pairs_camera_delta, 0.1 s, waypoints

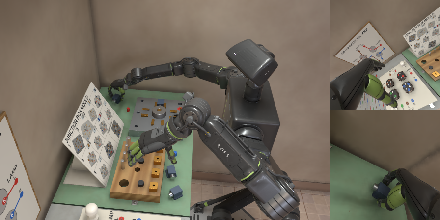R -283 -77 1882, -16 72 67, -91 -37 17, 48, tips 15 15 125, 23 78 125, 7 78 126, -10 40 66, -22 39 59. L -34 141 935, -3 77 63, 99 8 -6, 96, tips 15 12 123, 21 -106 124, 4 -106 125, -13 -107 122, -28 -104 102. Base. Camera 1173, 3 -77 -63

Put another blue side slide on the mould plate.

R: position x=+0 y=+0 z=+0 rotation rx=-0.7 ry=+0.1 rz=-0.1 grip=-9 thumb thumb_x=+0 thumb_y=+7 thumb_z=+0 index index_x=+0 index_y=-6 index_z=+0 middle middle_x=+0 middle_y=-7 middle_z=+0 ring ring_x=+0 ring_y=+0 ring_z=+0 little little_x=+0 little_y=+0 little_z=+0 | L: position x=-1 y=+0 z=+0 | base forward=+0 left=+0 turn_left=+0.0
